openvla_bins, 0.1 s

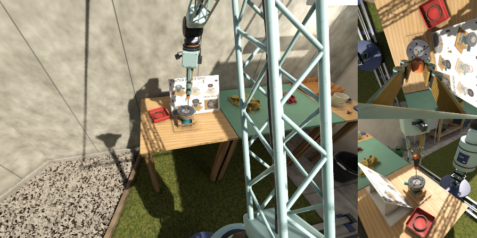R 65 -188 898, 0 75 67, 17 -66 73, 31. Base. Camera 778, 0 -74 -67

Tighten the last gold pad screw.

128 129 127 130 105 107 2 128 128 128
